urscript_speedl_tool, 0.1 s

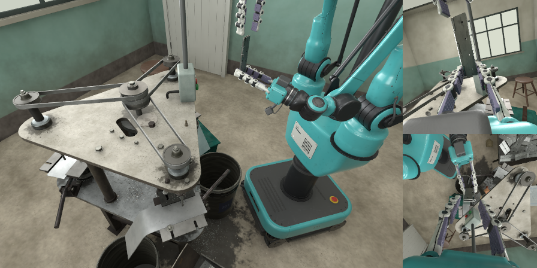R 138 218 706, 0 100 0, -83 0 -56, 46. L 139 365 707, -84 -25 48, 50 0 87, 31. Camera 1458, 0 68 73, 100 0 0

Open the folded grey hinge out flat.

speedl(in_tool([0.009, -0.002, 0.075, 0.00, 0.00, 0.00]), a=5) # right
rq_move(160) # right
speedl(in_tool([0.000, 0.000, 0.000, 0.00, 0.00, 0.00]), a=5) # left
rq_move(207) # left
